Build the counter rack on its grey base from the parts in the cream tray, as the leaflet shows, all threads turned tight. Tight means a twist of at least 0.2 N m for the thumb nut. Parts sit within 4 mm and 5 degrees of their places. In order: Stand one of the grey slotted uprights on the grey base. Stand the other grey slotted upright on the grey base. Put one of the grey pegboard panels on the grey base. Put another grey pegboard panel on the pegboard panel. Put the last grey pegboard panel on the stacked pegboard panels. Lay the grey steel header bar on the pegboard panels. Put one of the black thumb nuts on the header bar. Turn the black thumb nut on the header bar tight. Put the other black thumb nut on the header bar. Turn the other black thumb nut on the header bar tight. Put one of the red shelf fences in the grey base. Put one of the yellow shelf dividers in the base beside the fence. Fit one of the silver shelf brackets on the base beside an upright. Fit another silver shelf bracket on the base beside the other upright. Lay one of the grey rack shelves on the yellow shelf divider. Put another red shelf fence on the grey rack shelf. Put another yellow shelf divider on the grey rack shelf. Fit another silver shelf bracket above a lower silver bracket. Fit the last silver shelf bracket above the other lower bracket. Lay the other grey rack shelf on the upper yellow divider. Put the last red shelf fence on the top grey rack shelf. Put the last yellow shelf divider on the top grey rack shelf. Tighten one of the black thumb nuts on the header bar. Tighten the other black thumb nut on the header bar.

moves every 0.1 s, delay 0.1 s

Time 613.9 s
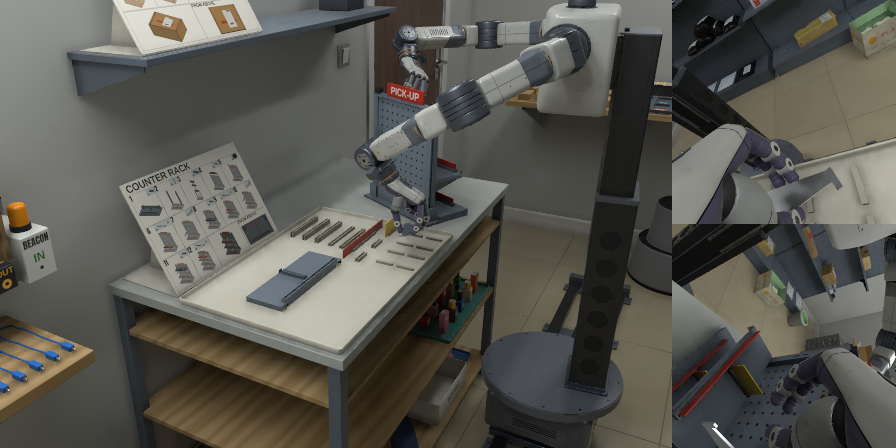C524 R559619769464589472563501423016t515531625i523563625m506563625r490540566l478539560e631577829 L547674644499600490402501518022t515475624i524441625m506436625r490457556l479461553e571586610

R513479482509502502500 L501473517494480501500
R512479482509502502500 L501473517494480501500
R512480482508502501500 L501472517494480500500
R511480482508501501500 L502471517494480500500
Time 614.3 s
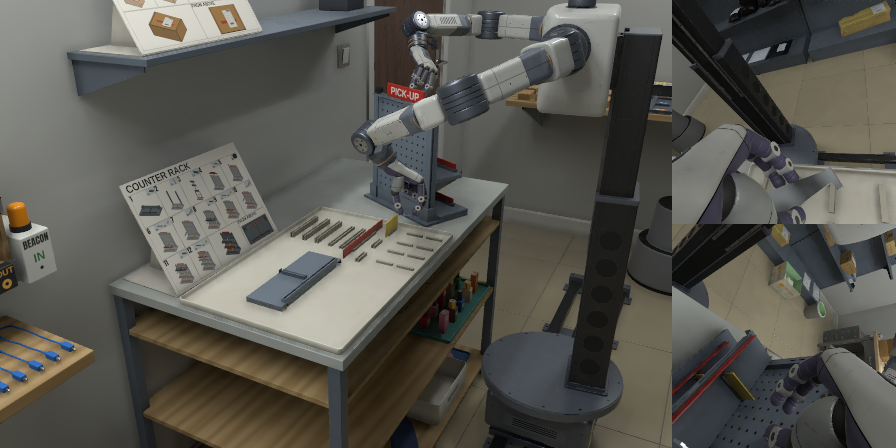C524 R563611763461591484561512422016t515531625i523563625m506563625r490540566l478539560e632569831 L547664651501598482400500490022t515475624i524441625m506436625r490457556l479461553e571582609

R510481482509501501500 L501471517494480500500
R509481480509501501500e492475492 L502472517493480500500
R509482480509501501500e491476490 L501472517493480500500e498490501
R508482480508500501500e490478489 L502472517493481500500e498488500
